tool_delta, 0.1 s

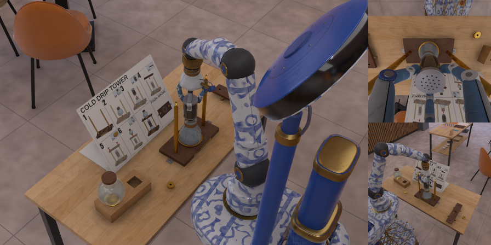R 43 1208 1292, 0 100 -1, -92 -1 -40, 49, tips 0 -31 146, 28 17 146, -28 17 146. Base. Camera 1435, 1 71 70, 100 -1 0

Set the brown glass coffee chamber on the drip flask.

R499499505500500500485t500528487i465481479m535480479 B500500500
